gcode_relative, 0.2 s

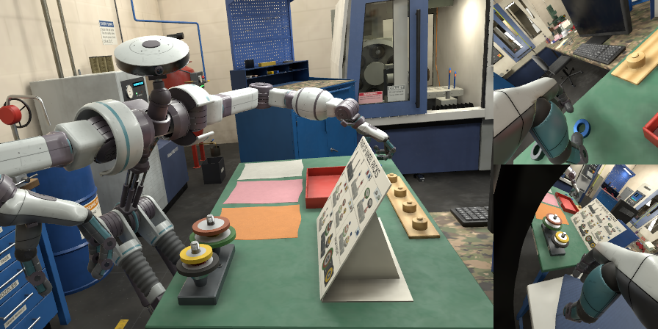R 583 -656 226, 0 -1 -100, 32 95 -1, 58, tips 21 18 154, 30 97 155, 6 97 155. L 659 691 30, 3 1 -100, -98 -21 -3, 29, tips 24 -24 133, 25 -92 135, 9 -54 93. Base. Camera 1184 -946 546, -57 77 -28, 82 57 -11

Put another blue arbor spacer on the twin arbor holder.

T1 G91 G1 X0.0 Y0.0 Z0.0 A0.0 B0.0 C0.0 S58.8
T2 G91 G1 X0.0 Y-0.5 Z-7.4 A-0.1 B-0.4 C0.0 S28.9
